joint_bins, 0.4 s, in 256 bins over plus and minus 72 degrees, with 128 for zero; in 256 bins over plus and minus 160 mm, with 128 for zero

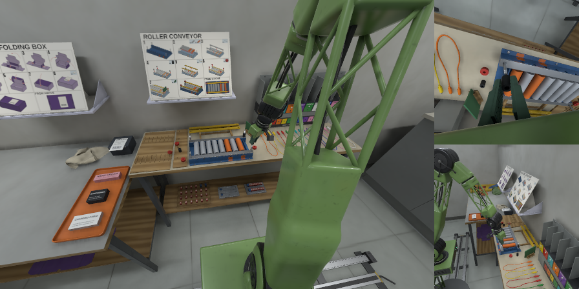R joints 15 17 135 26 21 -68, 593 -99 106, 19 11 -97, -49 87 0, 16. Torso joints 553. Base. Camera 23 182 627, 74 -11 -66, -15 -99 0

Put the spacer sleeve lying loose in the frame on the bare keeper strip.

128 132 130 136 123 119 23 128 128 128 128
